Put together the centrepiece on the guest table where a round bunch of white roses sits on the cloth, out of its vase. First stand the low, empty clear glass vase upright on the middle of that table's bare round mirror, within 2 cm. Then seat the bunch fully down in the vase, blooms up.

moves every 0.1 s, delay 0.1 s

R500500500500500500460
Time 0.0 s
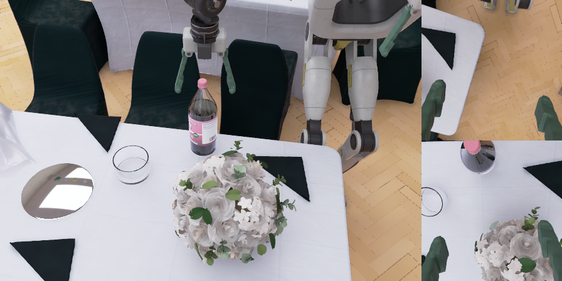C546 R496670461500600500600500498124e481571529 L623647466500600500600500498124e695556481

R497503501500498501460
R493507502501494502460
R487513504502489504500
R481518506503484506460
R476523508503479508460
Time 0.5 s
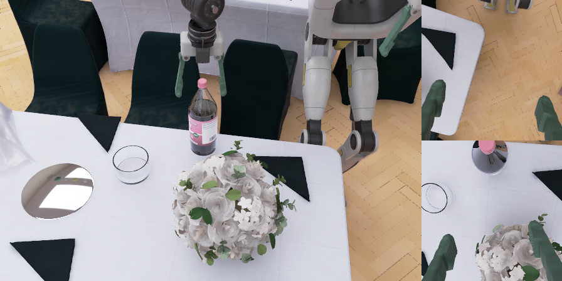C546 R492674462496600502599504510094e481571528 L623647466500600500600500498124e695556481

R472526509504477509460
R471528510504476509465
R471528509504475509500
R472528509504475509500
R472527509504475509500
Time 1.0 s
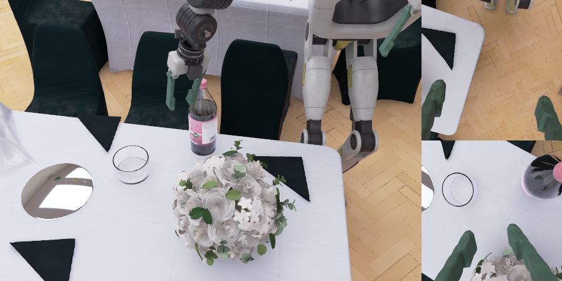C546 R477689467479598504584516552044e481574525 L623647466500600500600500498124e695556481

R472527509504475509500
R473527509504475509500
R473527509504475510500
R473527509504475510500
R473527509504475509500
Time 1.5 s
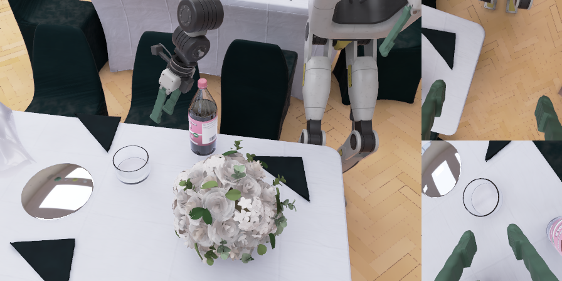C546 R462703472462592498548521585044e478580524 L623647466500600500600500498124e695556481

R474527509504475509500
R474526508504475509500e492514506
R475526508505475510500e491515508
R475526508505475510500e490517511
R475527508504475509500e490517514
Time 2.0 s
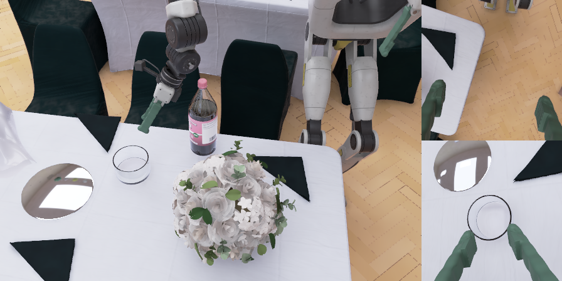C546 R448718476451586486501517599044e473588527 L623647466500600500600500498124e695556481

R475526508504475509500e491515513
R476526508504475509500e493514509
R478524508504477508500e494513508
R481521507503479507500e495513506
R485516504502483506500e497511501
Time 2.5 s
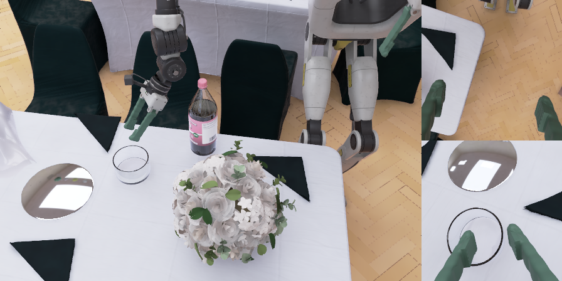C546 R435732481447580470457505590044e468597532 L623647466500600500600500498124e695557481

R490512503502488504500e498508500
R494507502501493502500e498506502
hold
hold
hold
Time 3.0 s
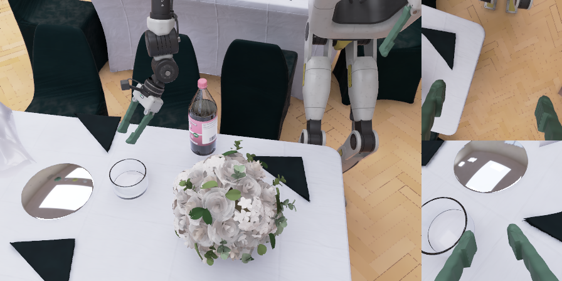C546 R431736482448578464443500582044e467601533 L623647466500600500600500498124e695556481

hold
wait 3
R499499491500498501500
R498500482499495502500
R496501472498492503500
R495503466497490503500
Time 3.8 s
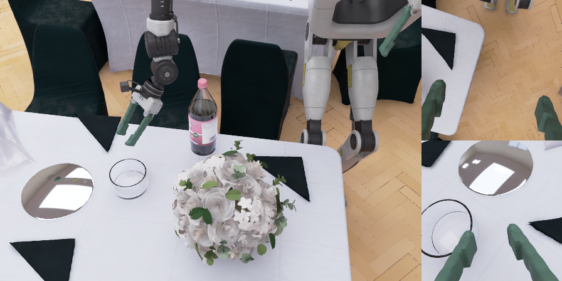C546 R431736479449577462440500580044e467602533 L623647466500600500600500498124e695556481

R494512469498491502500
R493522477498494501500e491541518
R493522487499497501500e492540522
R495517495e496539530
R497514497
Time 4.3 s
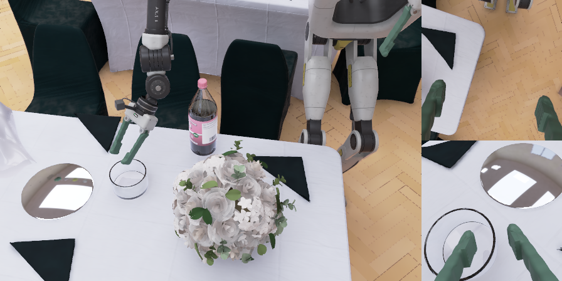C546 R427743465451574454431499572044e464618541 L623647466500600500600500498124e696556481

R496513497
R497515499
R498515498499500500500
R499512497
R500507499
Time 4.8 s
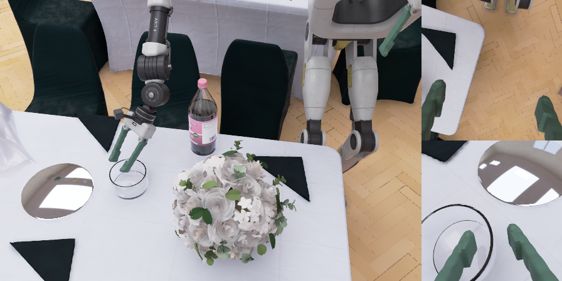C546 R425751464451574453431500572044e465641558 L623647466500600500600500498124e695556481

R500502500
hold
hold
R500500500500500500460
R500500500500500500460
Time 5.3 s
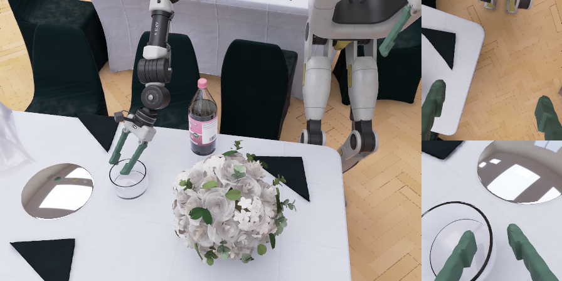C546 R425753464451573453431500572044e465644559 L623647466500600500600500498124e695556481

R500500500500500500460
hold
hold
hold
R500500500500500500461
hold
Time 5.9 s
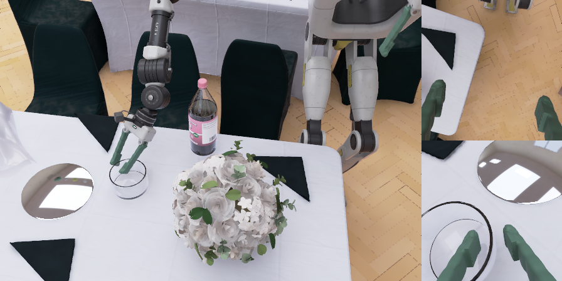C546 R425753464451573453431500572027e465644559 L623647466500600500600500498124e695556481

hold
hold
hold
hold
hold
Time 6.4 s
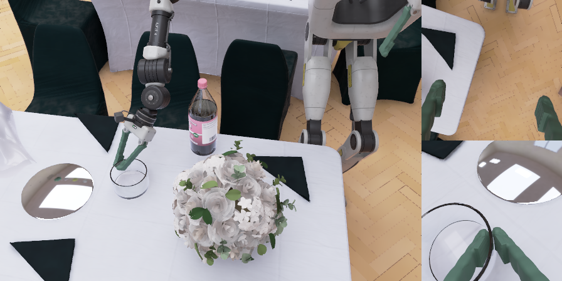C546 R425753464451573453431500572002e465644559 L623647466500600500600500498124e695556481

hold
R500491500
R498483500
R490478498499503499500
R484478501499506499500
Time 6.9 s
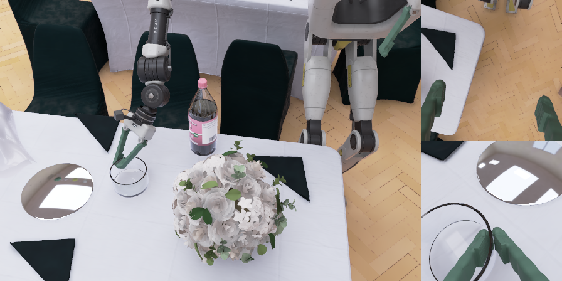C546 R425750464451574454431499572002e464639557 L623647466500600500600500498124e695556481

R477481502499508500500e497475481
R473488501499509500500e501508504
R467494503499510500500e504533520
R467497502498510500500e506539516
R466497501498511500500e508539509
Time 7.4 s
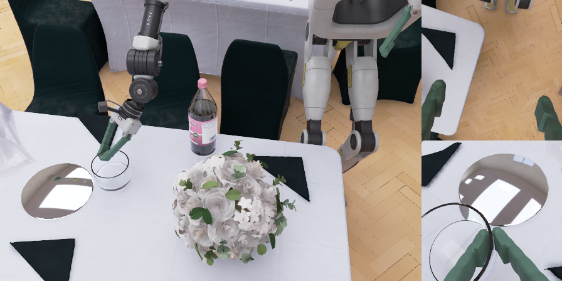C546 R412743466444574462442498581002e464636555 L623647466500600500600500498124e695556481

R466497500498511500500e509539501
R466496498498511500500e510535494
R466497498498511500500e512536487
R466497496498511500500e513533479
R467498494498510500500e513527473
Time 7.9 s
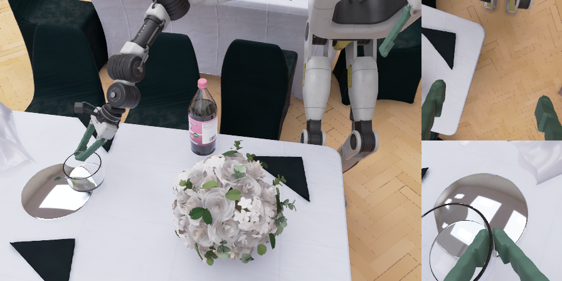C546 R394743466438574474460498591002e469657553 L623647466500600500600500498124e695556481

R470499494498509501500e511520470
R473501495498508501500e511516469
R474502495498508501500e512511466
R480506496498506501500
R487512498498504501500
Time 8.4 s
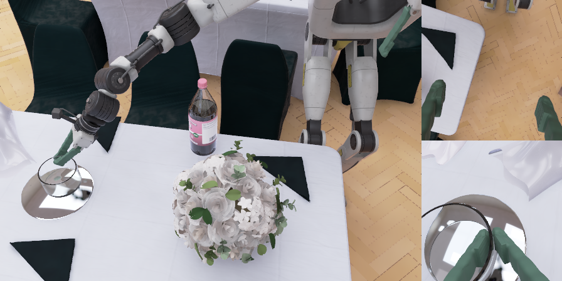C546 R378745463435574485476499597002e476668535 L623647466500600500600500498124e695556481

R493513500
R497510500
R498504500
R499500500499500501500
hold
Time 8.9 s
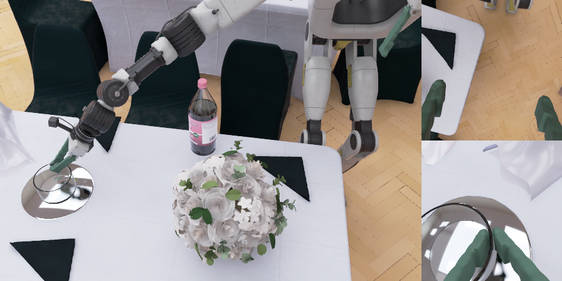C546 R375752463434574486479499598002e480669524 L623647466500600500600500498124e695556481

R500498500499500500500
R500498500499500500540
R500500500499500500540
R500500500500500500540
R501502500500500500540
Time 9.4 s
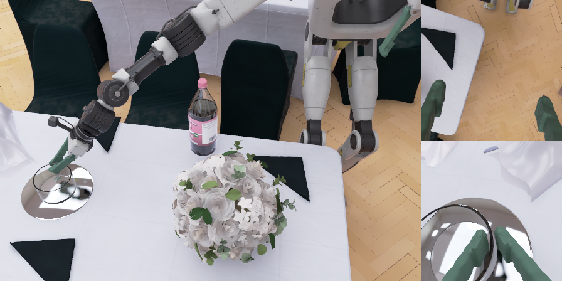C546 R374751463433573486479500598016e480669524 L623647466500600500600500498124e695556481

R500502500500500500530
hold
hold
hold
hold
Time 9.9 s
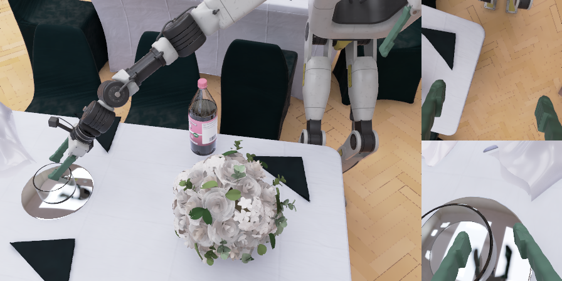C546 R374752463434573486479500598060e480669524 L623647466500600500600500498124e695556481

hold
hold
R501494501
R503484501
R504473501
R507466500500499500500
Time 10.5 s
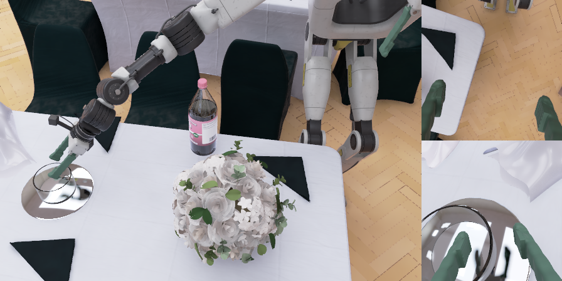C546 R375749463433573486479500598060e479669528 L623647466500600500600500498124e695556481

R513461498499496500500
R521460494499493501500
R527460492499490501500
R531463490498488501500
R532465488498487502500
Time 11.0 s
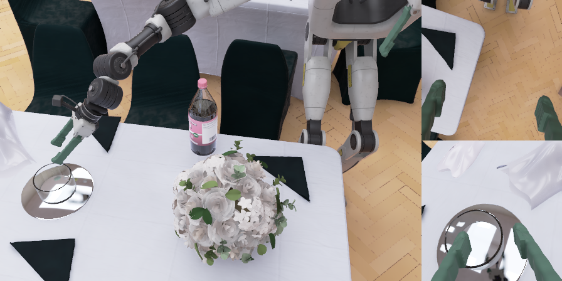C546 R384729461434572479470501596060e472662546 L623647466500600500600500498124e695556481

R535465487498486502500
R539461486498485502500e496489525
R543458485498484502500e499495522
R546458484498483502500e501499517
R548459482499483501500e498492511
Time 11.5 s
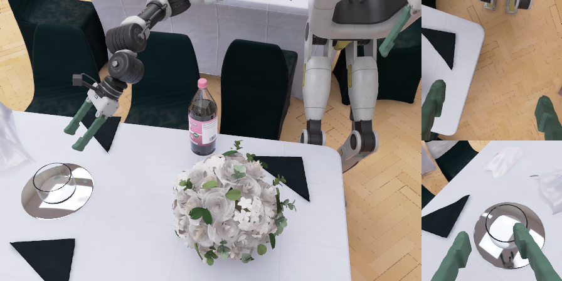C546 R404709454438567459447502585060e469655561 L623647466500600500600500498124e695557481

R551462480500484501500e496488503
R554464479500485501500e495486497
R556468479501486500500e494483489
R557473478502487498500
R558476476503488498500
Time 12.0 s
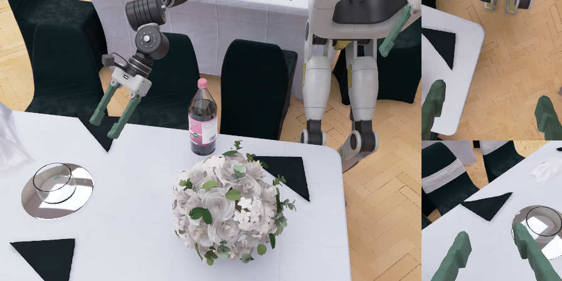C546 R431689444450566443425501566060e467650562 L623647466500600500600500498124e695556481

R558481477504489498500
R553485479505491497500
R549489481505493497500
R546491482504494497500
R546492483504494497500e510439465
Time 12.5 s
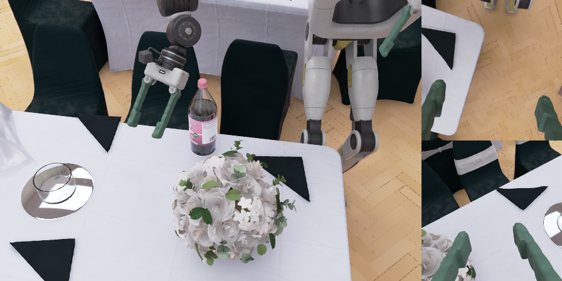C546 R460679432462571440415499552060e463621547 L623647466500600500600500498124e695556481

R547492482505494497500e515447462
R552492479506493497500
R558491476506492496500
R561491476506492496500
R561490477506493497500
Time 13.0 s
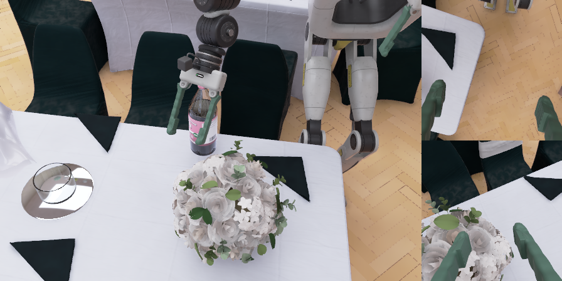C546 R487675421472577443409499542060e472591524 L623647466500600500600500498124e695556481

R556491479505493497500
R548492481504494497500e527483470
R534494486503496498500e519490479
R522496491502497498500
R511498495501498499500
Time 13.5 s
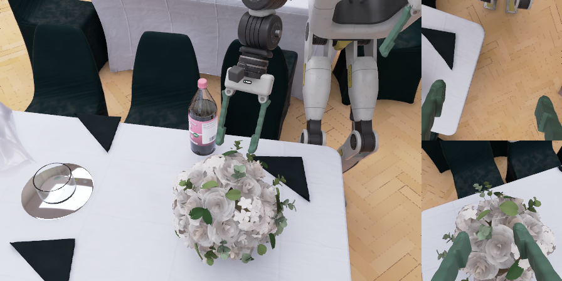C546 R514671410481583448405499533060e488577505 L624647466500600500600500498124e695556481

hold
hold
hold
R500500500
R500501500
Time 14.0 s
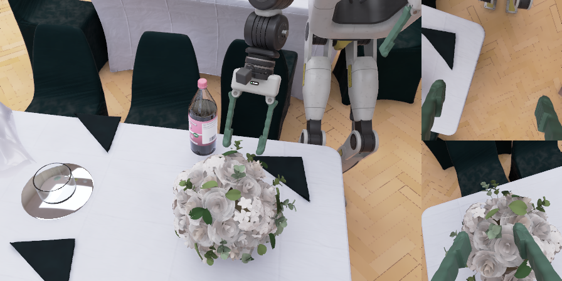C546 R517670409483584448405500531060e490576503 L623647466500600500600500498124e695556481

R499507497
R497514494499501500500
R495521491
R496525490498501500500
R496523491
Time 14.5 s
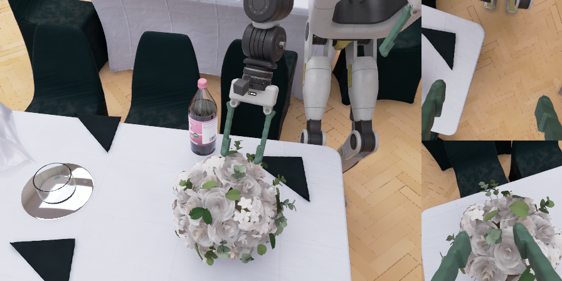C546 R516677406482583448405500532060e490579501 L623647466500600500600500498124e695556481

R497518494
R499514497
R500511498
R500506499
hold
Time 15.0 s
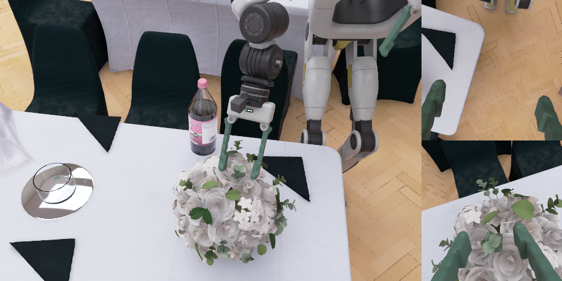C546 R515685404482583447405500532060e491584497 L623647466500600500600500498124e695556481

hold
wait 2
R500500500500500501460
R500500499500500501460
R500500500500500500460
R500500500500500499460
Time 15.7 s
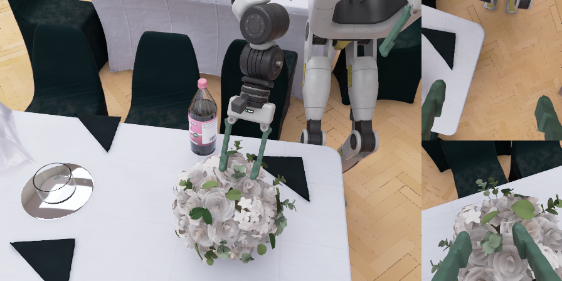C546 R515686404481583447405500532053e491584496 L623647466500600500600500498124e695556481

R500500500500500500472
hold
hold
hold
hold
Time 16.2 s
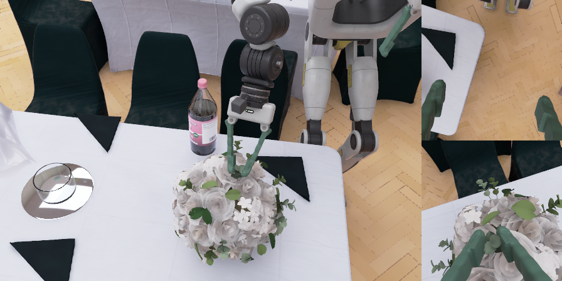C546 R515686403482583447405500532015e491584496 L624647466500600500600500498124e695556481

R499500500500500500496
hold
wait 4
R500500501
hold
hold
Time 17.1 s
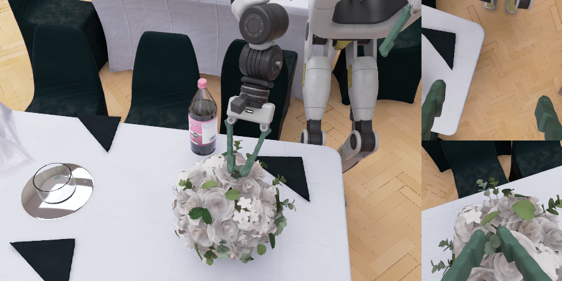C546 R515686404482583447405500532015e491584497 L623647466500600500600500498124e695556481

hold
R500493500
R499485500
R496476501
R489472504500501500500
R474477508500503500500e485499521
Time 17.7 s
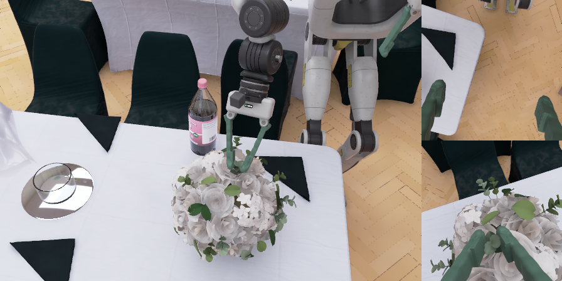C546 R514680404482583447405500532015e490581499 L623647466500600500600500498124e695556481

R459485511500504501500e478507526
R449492514500504501500e476509530
R447492514500505500500
R448492515500505500500
R448491515500505501500
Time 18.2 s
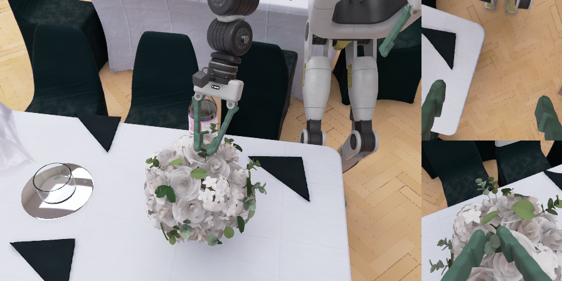C546 R493673410479583448408500538015e480584513 L623647466500600500600500498124e696556481

R448491514500505501500
R447492514500506501500
R447492514499506501500
R448492515499505500500e487518522
R448491515500505500500e490516517
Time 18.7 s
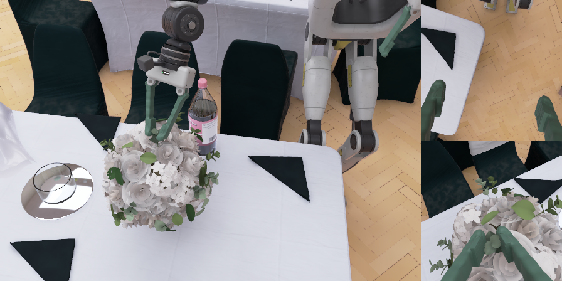C546 R464669418474583450412500547015e472590527 L623647466500600500600500498124e695556481

R448491515500505501500
R448491514500505501500
R447492515500505501500
R447492514500506501500
R448492515500506501500
